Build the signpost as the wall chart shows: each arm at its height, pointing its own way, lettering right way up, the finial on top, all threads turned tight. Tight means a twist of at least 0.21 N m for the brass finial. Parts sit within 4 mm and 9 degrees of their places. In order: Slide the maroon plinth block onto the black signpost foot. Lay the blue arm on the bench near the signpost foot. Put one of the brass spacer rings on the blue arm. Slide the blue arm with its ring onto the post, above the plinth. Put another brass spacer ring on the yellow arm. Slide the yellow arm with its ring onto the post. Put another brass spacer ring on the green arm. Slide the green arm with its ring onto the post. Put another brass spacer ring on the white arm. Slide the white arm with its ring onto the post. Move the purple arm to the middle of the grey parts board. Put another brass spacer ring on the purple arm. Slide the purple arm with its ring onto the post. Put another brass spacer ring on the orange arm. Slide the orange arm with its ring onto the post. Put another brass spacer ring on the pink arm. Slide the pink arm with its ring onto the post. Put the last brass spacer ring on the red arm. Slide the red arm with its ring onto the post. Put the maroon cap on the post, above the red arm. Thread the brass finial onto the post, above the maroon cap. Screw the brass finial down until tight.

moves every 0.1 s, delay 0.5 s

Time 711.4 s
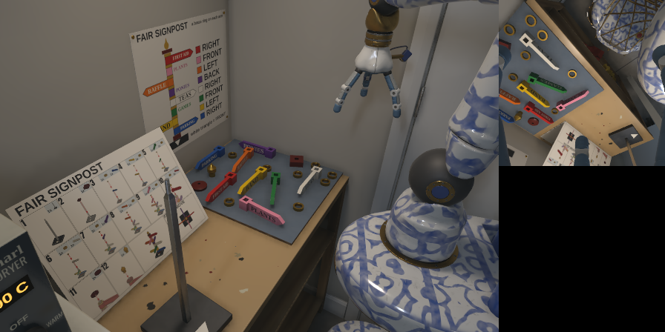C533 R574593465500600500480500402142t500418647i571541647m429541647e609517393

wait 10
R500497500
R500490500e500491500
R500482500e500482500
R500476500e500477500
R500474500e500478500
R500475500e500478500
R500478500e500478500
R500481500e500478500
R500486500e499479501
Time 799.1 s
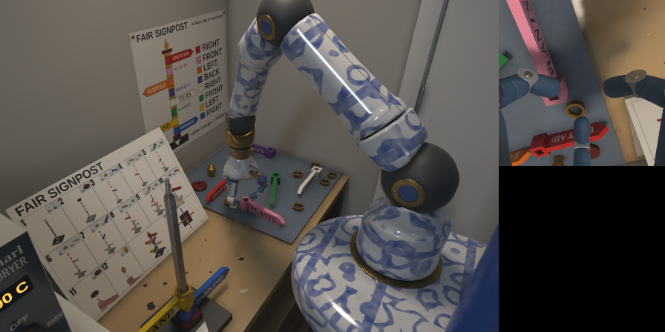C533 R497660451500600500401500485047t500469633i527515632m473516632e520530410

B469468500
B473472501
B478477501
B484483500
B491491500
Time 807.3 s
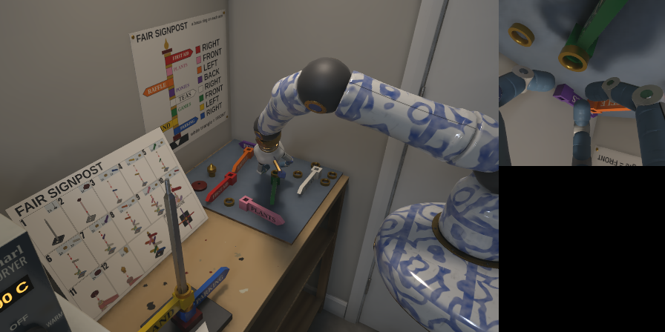C533 R516659496507582556401500514024t500463638i510506639m490506640e533557401

R501516500t500495504
R501523500t500495503i501501501m499501501
R501525500t500495503
R502520499t500494502
R503512499t500496501
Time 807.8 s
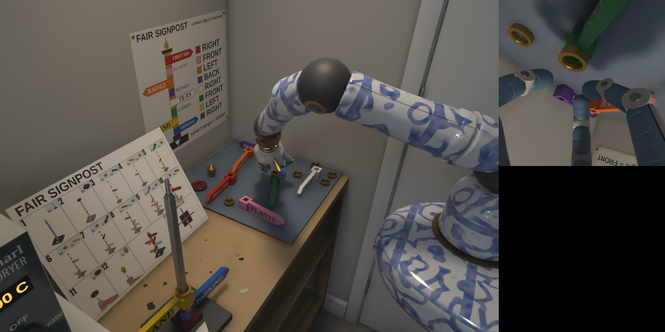C533 R516660496507582556401500514026t500458642i509505646m491505646e533558401

R503506499
hold
hold
hold
Rt500520500
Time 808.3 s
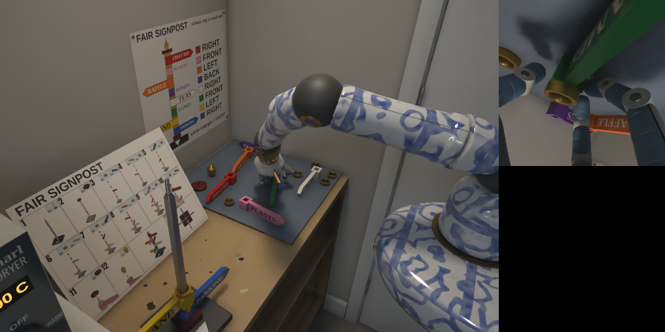C533 R517670496508582556401500514033t500451646i510506646m490506646e532565403

hold
Rt500516500
Rt500510499
Rt500514498i500498500m500498500
Rt500517496i500496500m500496500
Rt500519494i499493499m500493499
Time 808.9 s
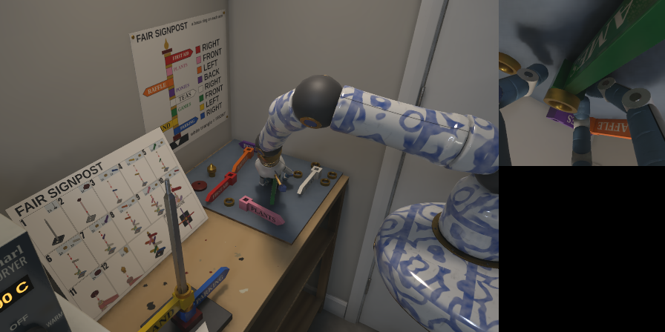C533 R517671496507582556401500514027t500460647i510506646m490506646e532565403

Rt500520493i499490498m501490498
Rt500521492i499487497m501487497
hold
hold
R500496501498501501500
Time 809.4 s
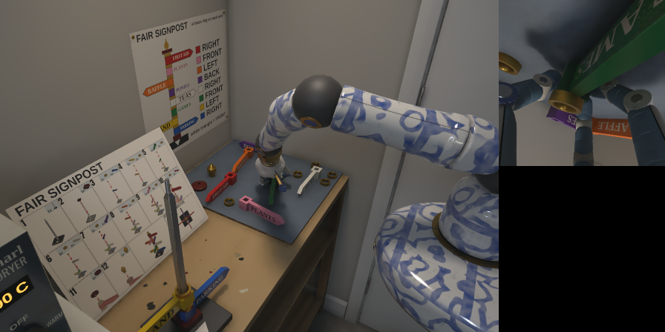C533 R518671496507582556401500514024t500468648i510509648m489509648e532565403

R500491501496501502500
R500483501
R500476499
R499464499500499500500e505475491
R498454498
R493448494500498500500
R487447488500497500500
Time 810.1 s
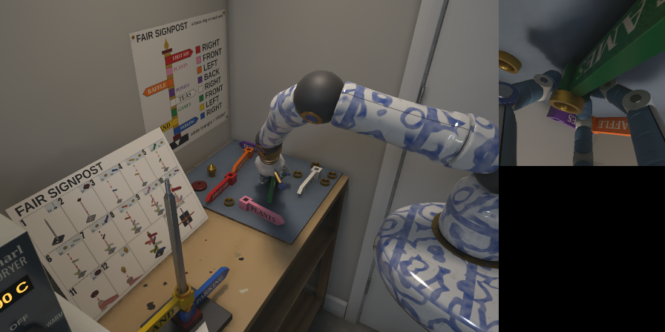C533 R517670496507584554401499515023t500469648i510509648m489509648e533563405

R480449482500495499500
R474453476500493499500
R468457468500491500500
R463461461500490500500
R462465456500489500500e506484467
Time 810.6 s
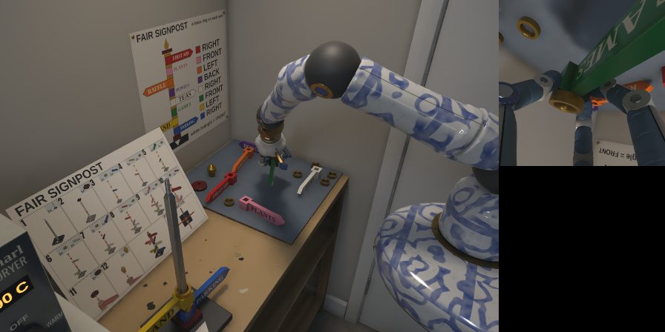C533 R516650495505584554401498513023t500469648i510509648m490509648e536548401

R462469453500488499500
R464470451500488499500
R466470449500488500500
R468469448499488500500
R471469447499488500500
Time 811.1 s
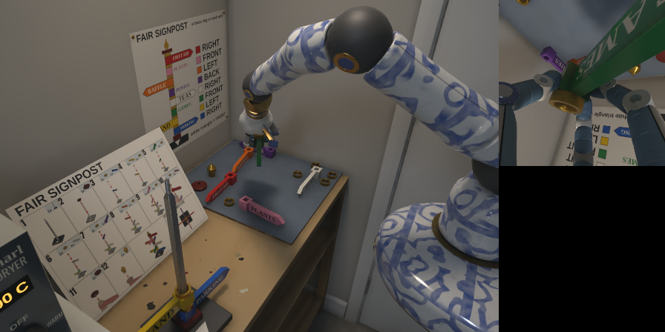C533 R502626480497584554400498499023t500469648i510509648m489509648e542534387

R473469446500488500500
R476470444500488500500e516489475
R478470443500488500500
R480471441499488500500
R483471441499488500500
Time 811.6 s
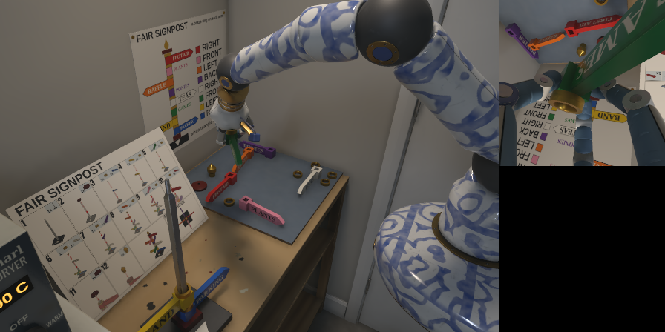C533 R483610454486584552403498477023t500469648i510509648m489509648e547526371

R486472440500487500500
R489473439500487500500
R491473438500487500500e517493484
R494475438500487500500
R496477436500487499500
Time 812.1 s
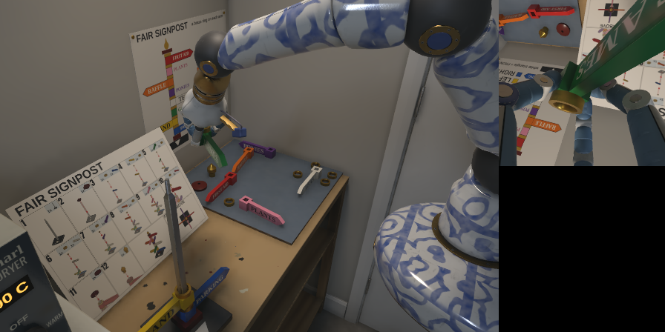C533 R471594424475584548410498456023t500469648i510509648m489509648e557519359

R500480436499488499500
R502483438499488500500
R504489445500489500500
R506494454500490500500
R505498467499493500500
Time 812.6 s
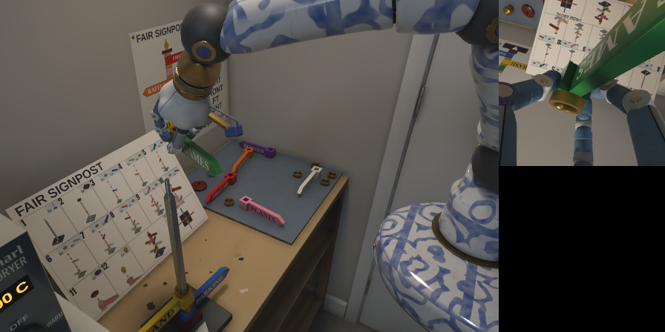C533 R465579388463584540425498434023t500469648i510509648m489509648e568514350

R504500479499495500500
R501502490
R500501497
R500500500
hold
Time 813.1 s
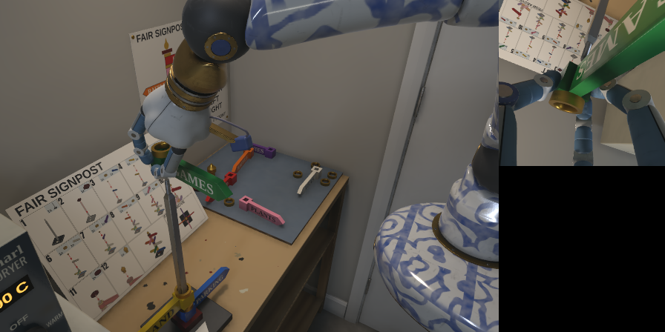C533 R467573361457584533438498422023t500469648i510509648m489509648e574512346

R500500502
R499501511e500500500
R498503519501499501500
R499506519
R499509514
R500512507
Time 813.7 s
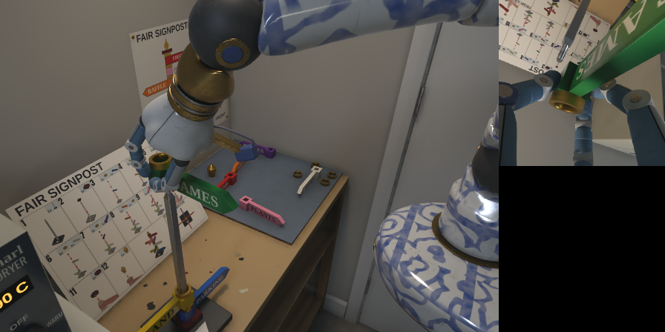C533 R468573355456584530441498419023t500469648i510509648m489509648e576512346

R500514502
R500516499
R500519500
R501520500
R501520500
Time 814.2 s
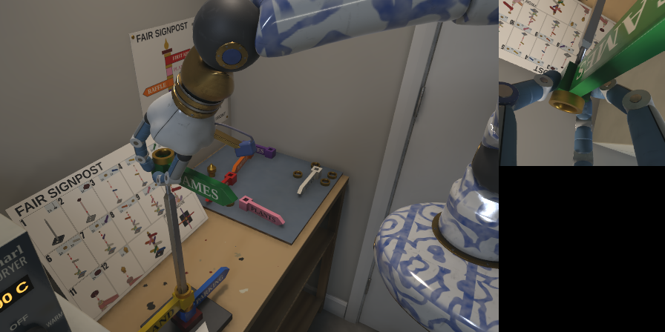C533 R467575362454584530442498419023t500469648i510509648m489509648e575511347

R501522500
R500527500t500502498i500496498m501496498
R500537500t500503498i500493497m501493497
R500547500t500505497i499491496m501491496
R501554501t500509496i499489496m501489496
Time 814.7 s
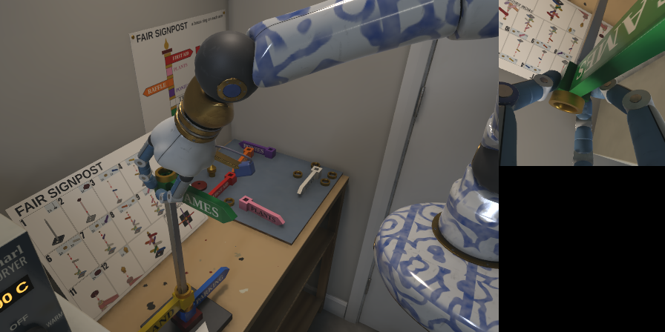C533 R467585363455584530442498419023t500469648i510509648m489509648e574513345

R501557501t500512496i499488496m501488497e482522484
R502558501t500516495i498487496m501487497
R502558501
R501556502
R502551502
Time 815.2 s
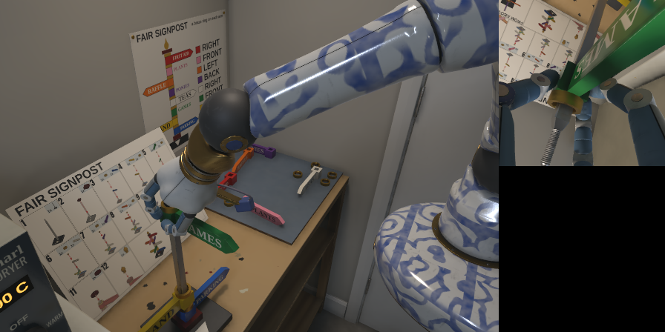C533 R467602362455584530442498419024t500466647i510508646m490508646e569517342

R502539502
R502526501t500507500i500499501m501499500
R502513502t500511500
Rt500514499i500497501
Rt500516498i499493500m501494499
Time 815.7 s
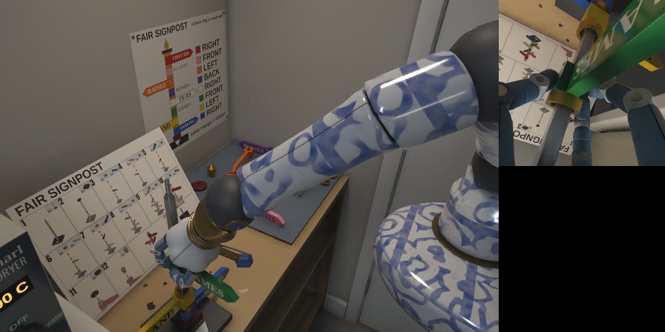C533 R466635362454584531442498419023t500466646i510506646m489506646e557533333

R500500500t500516495i499489498m501490498
Rt500512496i497494498m503494498
Rt500504498i500497499m501497499
R500500500t500499500i501500500m499500500
R501499501t500498500i502501500m498501500
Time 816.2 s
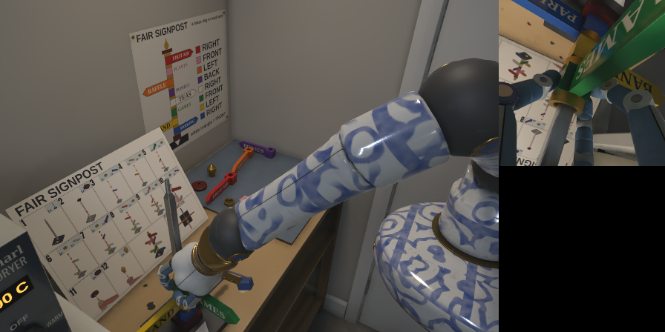C533 R467644362454584530442498419024t500468648i511510648m490510648e555537332

Ri503501500
R501499501t500498500m497501499
R503498499t500491500i505500495m495500495
R513490492t500481499i515504490m487503489
R524481485t500476499i522508483m476509486
R529477484t500482499i523510496m475511495
